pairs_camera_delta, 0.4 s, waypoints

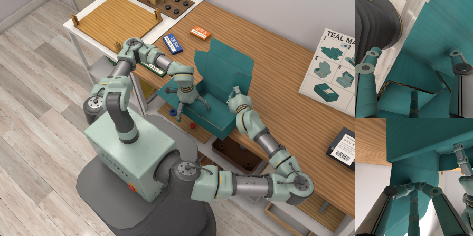R 241 -103 1509, -7 -50 86, -93 -28 -24, 0, tips 0 -5 146, 5 5 147, -7 4 146. L 60 -50 1642, 15 52 84, -32 -78 54, 142, tips 0 83 147, 71 -41 147, -72 -40 146. Base. Camera 1346, -12 -55 -83

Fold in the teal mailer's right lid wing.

R: position x=+1 y=+1 z=+0 rotation rx=+0.0 ry=+0.1 rz=+0.0 grip=+6 thumb thumb_x=+0 thumb_y=+12 thumb_z=-9 index index_x=-19 index_y=-11 index_z=-15 middle middle_x=+17 middle_y=-9 middle_z=-14 | L: position x=-1 y=+7 z=+9 rotation rx=-1.9 ry=-1.0 rz=+1.4 grip=-9 thumb thumb_x=+0 thumb_y=-9 thumb_z=+3 index index_x=+0 index_y=+0 index_z=+0 middle middle_x=+7 middle_y=+1 middle_z=+2 | base forward=+0 left=+0 turn_left=+0.0
